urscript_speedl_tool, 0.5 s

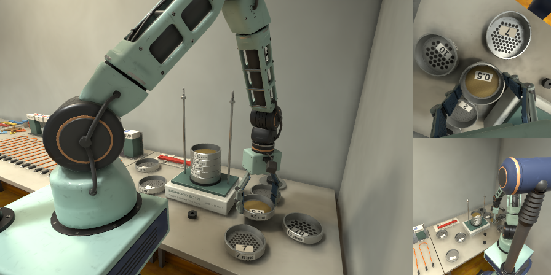R 164 412 607, 0 100 0, -94 0 -33, 108. Base. Camera 465, 0 31 95, 100 -2 0

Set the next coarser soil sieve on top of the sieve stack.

speedl(in_tool([-0.048, 0.114, -0.192, 0.00, 0.00, 0.00]), a=5)
rq_move(80)
set_base([0.000, 0.000, 0.000])
